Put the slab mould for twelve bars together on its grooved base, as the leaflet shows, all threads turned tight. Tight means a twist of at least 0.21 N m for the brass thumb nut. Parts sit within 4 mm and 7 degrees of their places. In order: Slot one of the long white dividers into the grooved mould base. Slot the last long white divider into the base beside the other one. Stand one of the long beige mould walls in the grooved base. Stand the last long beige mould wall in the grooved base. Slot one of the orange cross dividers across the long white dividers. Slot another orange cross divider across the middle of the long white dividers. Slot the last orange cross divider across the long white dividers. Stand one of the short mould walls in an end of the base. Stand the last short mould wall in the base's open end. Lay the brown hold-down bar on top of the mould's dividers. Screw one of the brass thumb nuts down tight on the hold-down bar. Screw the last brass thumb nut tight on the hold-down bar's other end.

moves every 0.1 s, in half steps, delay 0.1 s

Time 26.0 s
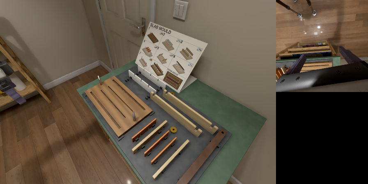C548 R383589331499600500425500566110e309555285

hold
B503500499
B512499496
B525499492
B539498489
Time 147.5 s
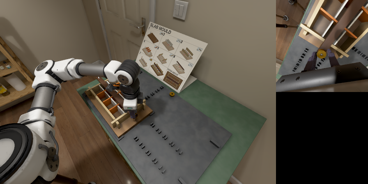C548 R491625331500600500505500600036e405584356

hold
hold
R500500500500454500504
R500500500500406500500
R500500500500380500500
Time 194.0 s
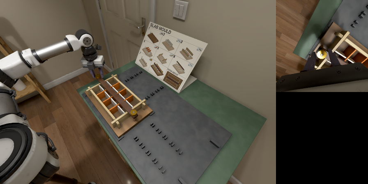C548 R437625396500600500600500505040e369571334

R502500500500378500500
R500500500500380500500e502484496
R500500500500380500500
R500500500498378500500
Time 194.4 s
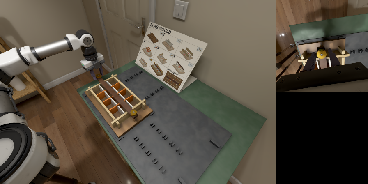C548 R437625396499600500563500578040e370567333

R500500500498384500475
R500500500500418500500
R500500500500458500500
R500500498500486500500
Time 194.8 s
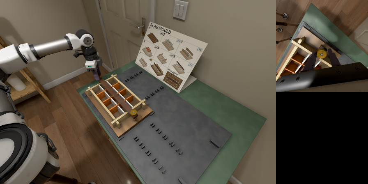C548 R437625396499600500494500600040e371562333

R500500500
hold
hold
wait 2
R500500500500546500500
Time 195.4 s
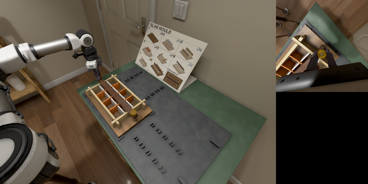C548 R436625396499600500487499599027e371562332

R500500500500592500500
R500500500500620500500
R500500500502620500500
R500500502502622500500
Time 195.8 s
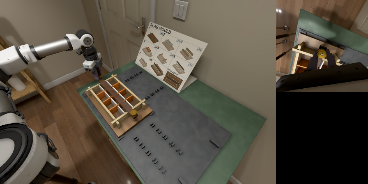C548 R437625396499600500537500593027e370565333

R500500502502622500500e496530506
R500500502502622500500
R500500502502622500500
R500500502502622500500
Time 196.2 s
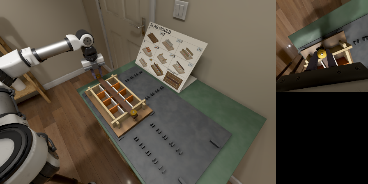C548 R436626395499600500594501535027e369570334

R500500502502620498500
R500500502502620498500
R502500502502622498500
R502500502502622498500
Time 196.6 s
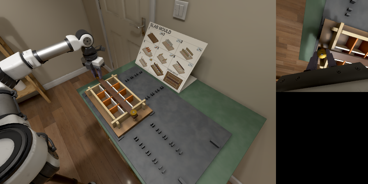C548 R436626395499600500589501455027e369573334

R502500502502622498500
R502500502502622498500
R502498502502622498500
R502498502502622498500
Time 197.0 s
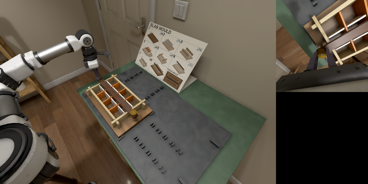C548 R436626396499600500526500403027e369576335

R502498500502622498500
R502498500502622500500
R502498500502622500500
R502498500502622498500
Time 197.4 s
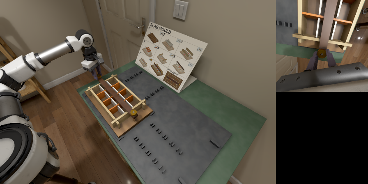C548 R436626396499600500445499416027e369579335

R502498500502622498500
R500498498502622498500
R500498498502622498500
R500498498502622500500
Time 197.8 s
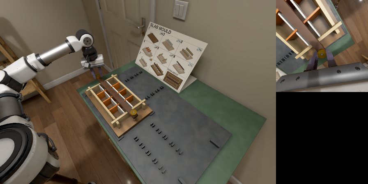C548 R437626396499600500401499485027e369581336

R500498498502614500510
R500498498500582500509
R498498498500544500500
hold
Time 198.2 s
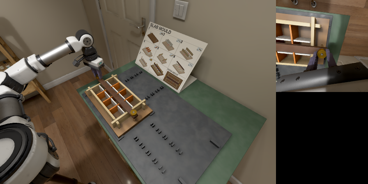C548 R437626396499600500417499555027e369582336

hold
R500500500500500500500
hold
hold
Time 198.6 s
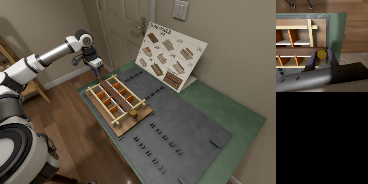C548 R436626396499600500421499561036e369582336

hold
hold
R500500500500454500504
R500500500500406500500
R500500500500380500500e500498500
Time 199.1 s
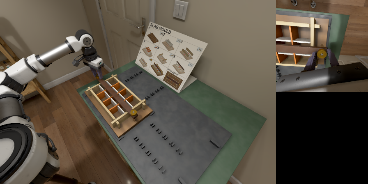C548 R437626396499600500411499545036e369582336

R500500500498380500500
R500500500498378498500
R500500500500378498500
R500500500500378500500
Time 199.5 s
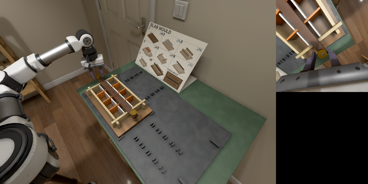C548 R437626396500600500407500464040e369581336

R500500500498380500500
R500500500498378500500
R500500500500378500500
R500500500500378500500e498496498
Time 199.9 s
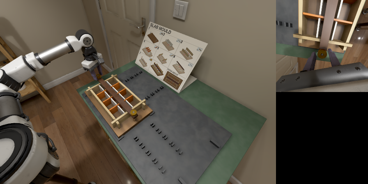C548 R437626396499600500465500406040e369578335

R500500500500380498500
R500500500500378498500
R500500500500378500500
R500500500498378500500
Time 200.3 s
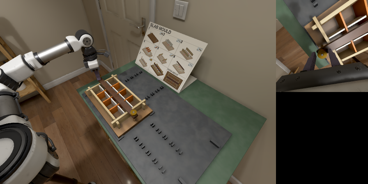C548 R436626396500600501546501411040e369577335

R500500500498380500500
R500500500498378500500
R502500500500378500500
R502500500500378500500
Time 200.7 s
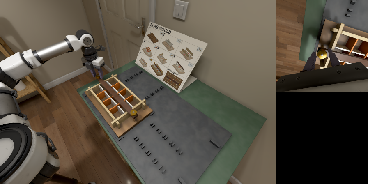C548 R436626396499600500597501475040e369573335

R500500500500380500500
R500500500500380500500e500486496
R500500498500378500500
R500500500500378500500
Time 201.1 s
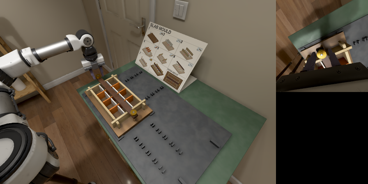C548 R437626396499600500584500554040e370569334

R500500500500378500500
R500500500498378498500
R500500500498386498475
R500500500500418500500
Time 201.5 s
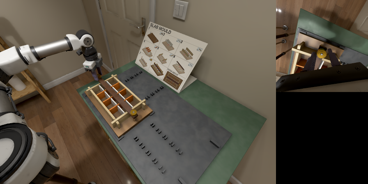C548 R437626396500600500516500599040e370565333

R500500500500458500500e502496500
R500500500500486500500
R500500500500496500500
hold
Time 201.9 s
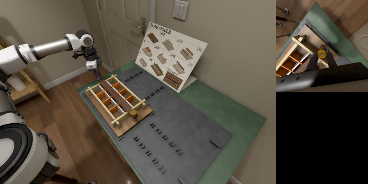C548 R437626396500600500487500599027e370563333

hold
hold
R500500500
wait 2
R500500500500546500500
R500500500500592500500
R500500500502620500500
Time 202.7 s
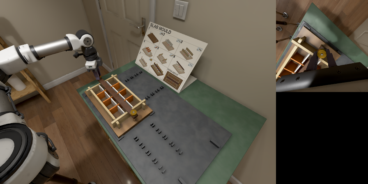C548 R437626396500600500506500600027e370564333

R500500500502622500500
R500500502502622500500
R500500502502622500500
R500500502502622500500
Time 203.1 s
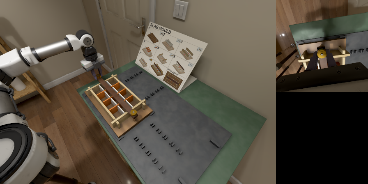C548 R437626395499600500578501562027e370568334

R500500502502622500500
R500500504502620500500
R500500504502620498500
R502500504502622498500
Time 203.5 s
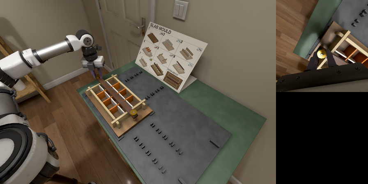C548 R436626395499600499599501484027e369572334

R502498502502622498500
R502498502502622498500
R502498502502622498500
R502498502502622498500
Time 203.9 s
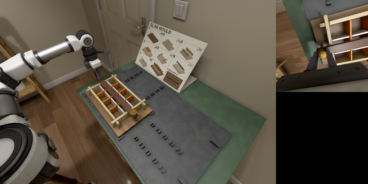C548 R436626396499600500554500416027e369575335

R502498500502622498500
R502498500502622498500
R502498500502622498500
R502498500502622498500
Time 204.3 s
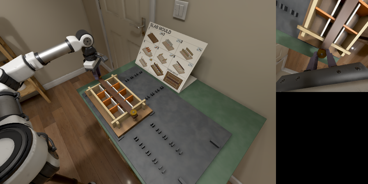C548 R436626396499600500474500403027e369577335

R502498498502622498500
R502498498502622498500
R502498498502622500500
R500498498502622500500
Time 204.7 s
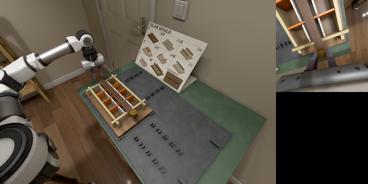C548 R436626396499600500411499455027e369580336

R500498498500622500500
R500498498500622500500
R500498498500616500510
R500498498500582500509
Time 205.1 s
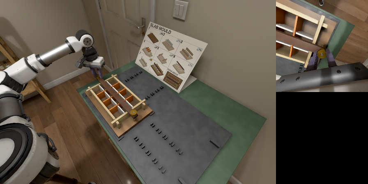C548 R437626396499600500407499536027e369581336

R498498498500542500500
R498498498500514500500
hold
R500500500
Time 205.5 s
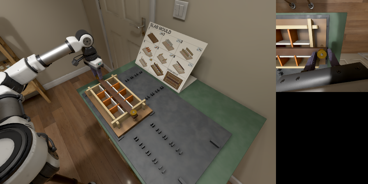C548 R436626396499600500421499561036e369582336

R500502500500500500500
hold
R500500500
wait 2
R500500500500454500504e502504502
R500500500500408500500
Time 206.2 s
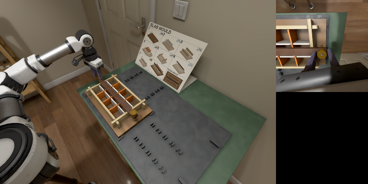C548 R436626396499600500421499561036e369582336

R500500500500380500500
R500500500500378500500
R500500500500378498500
R500500500500378498500
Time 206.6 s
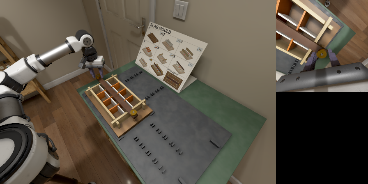C548 R436626396499600501400499494040e369581336

R500500500498378498500
R502500500498378500500e500498500
R500500500498380500500
R500500500500380500500
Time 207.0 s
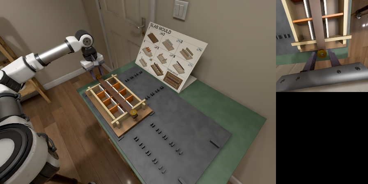C548 R436626396500600500430500429040e369580335

R500500500500378500500
R500500500500378500500
R500500500498378498500
R500500500500378498500
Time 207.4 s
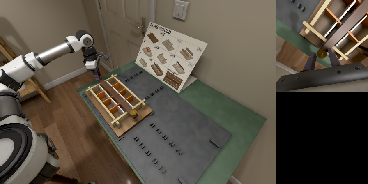C548 R437626396499600500516501401040e369577335

R500500500500378500500
R500500500498380500500
R502500500498380500500
R500500500500378500500e500490498
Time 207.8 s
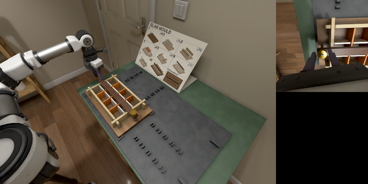C548 R436626396499600500584501446040e369574335

R500500498500378500500
R500500500500378500500
R500500500500380500500
R500500500500378500500
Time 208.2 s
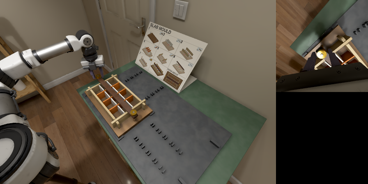C548 R436626396499600500597501526040e369571334

R500500500498378498500
R500500500498378498500
R500500500500380500500e502482496
R502500500500386500475
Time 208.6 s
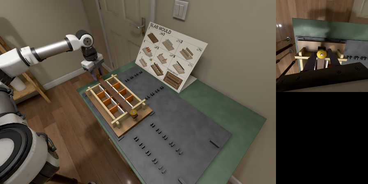C548 R436626396500600500545500589040e370567333

R500500500500418500500
R500500500498456500500
hold
R500500500500496500500
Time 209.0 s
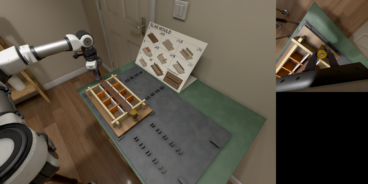C548 R436626396500600501489499599028e370564333

hold
hold
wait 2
R500500500500546500500
R500500500500590500500
